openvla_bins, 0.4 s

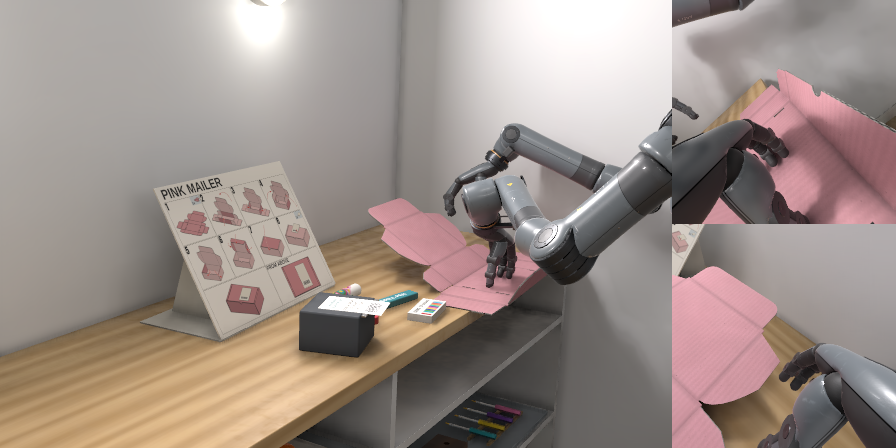R 338 -32 2224, -8 100 0, -95 -8 31, 70, tips 17 4 124, 27 90 125, 6 90 125, -16 90 121. L 365 118 1955, -5 97 25, -54 18 -82, 69, tips 17 -3 123, 27 -89 124, 6 -89 124, -16 -90 121. Base. Camera 1406, 2 -98 -22

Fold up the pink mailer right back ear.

158 139 121 126 129 123 186 128 128 128 128 128 128 128 128 128 128 128 128 128 128 128 128 128 128 182 128 128 128 128 128 128 128 128 128 128 128 128 128 128 128
